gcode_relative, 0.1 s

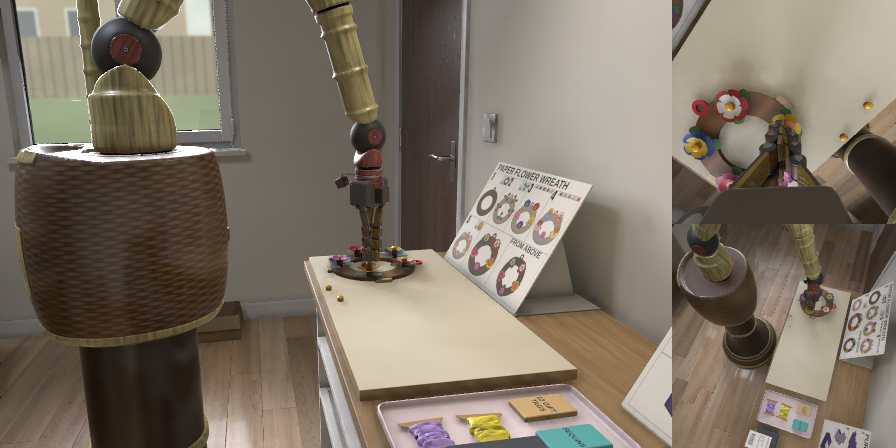R 530 -48 80, 0 0 -100, -87 -50 0, 0. Base. Camera -34 -1180 445, 38 90 -22, 92 -39 -2

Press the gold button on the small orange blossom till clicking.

G91 G1 X0.5 Y0.1 Z-0.6
